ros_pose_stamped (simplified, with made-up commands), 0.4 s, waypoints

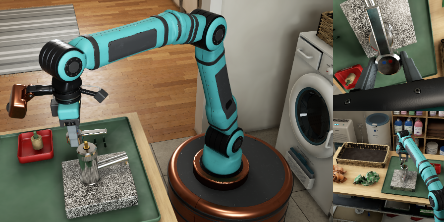R 775 173 1067, 0 0 -100, 42 91 0, 43. Camera 1025 987 1712, -46 -69 -57, -83 55 1
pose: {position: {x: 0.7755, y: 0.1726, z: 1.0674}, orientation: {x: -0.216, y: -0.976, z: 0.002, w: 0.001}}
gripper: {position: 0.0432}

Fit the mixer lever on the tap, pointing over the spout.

pose: {position: {x: 0.7478, y: 0.1731, z: 1.0570}, orientation: {x: -0.156, y: -0.988, z: 0.002, w: 0.001}}
gripper: {position: 0.0332}
